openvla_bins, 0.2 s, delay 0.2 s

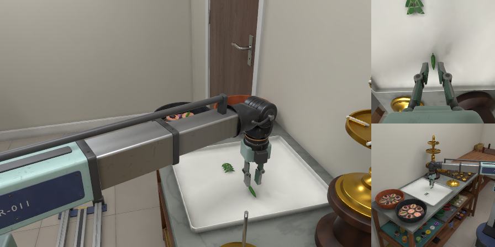R 201 168 913, 3 87 48, 98 -13 17, 22. Base. Camera 647, -3 -87 -48

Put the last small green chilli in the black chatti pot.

128 132 131 128 128 128 57 128 128 128
